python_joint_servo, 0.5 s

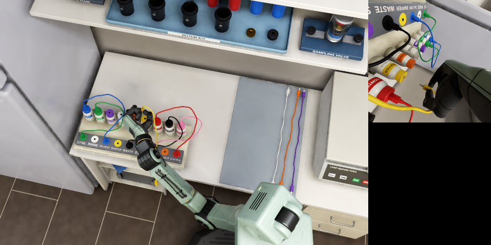R joints -58 21 109 -42 -62 -50, 575 450 969, 93 -28 -24, 29 96 1, 0, tips 23 42 129, 24 68 131, 8 54 76, -13 51 67. Torso joints 499. Base. Camera -177 210 2530, 41 4 -91, 6 -100 -2
arm.servo_j([-1.008, 0.375, 1.905, -0.736, -1.077, -0.871])
arm.gripper.move(0.000)
arm.move_thumb(0.023, 0.042, 0.129)
arm.move_index(0.024, 0.068, 0.131)
arm.move_middle(0.008, 0.054, 0.076)
arm.move_ring(-0.013, 0.051, 0.067)
torso.move(0.499)
base.move(0.000, 0.000, 0.000)

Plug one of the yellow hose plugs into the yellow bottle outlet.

arm.servo_j([-1.008, 0.366, 1.887, -0.736, -1.074, -0.871])
arm.move_thumb(0.027, 0.068, 0.113)
arm.move_index(0.031, 0.042, 0.113)
arm.move_middle(0.008, 0.055, 0.076)
